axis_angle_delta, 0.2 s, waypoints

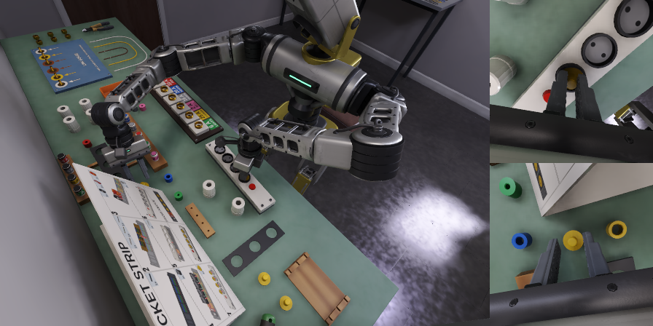R 568 -222 53, 9 36 -93, 97 -23 0, 30. L 335 2 52, 0 -1 -100, -96 -29 0, 12. Base. Camera 720 251 696, -51 -34 -79, -64 76 9

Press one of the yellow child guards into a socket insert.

right position: 0.0 0.0 0.0
left position: 0.0 0.0 0.1; rotation: 0.09 0.99 -0.07 0.5; gripper: 1.7
base: 0.0 0.0 0.1
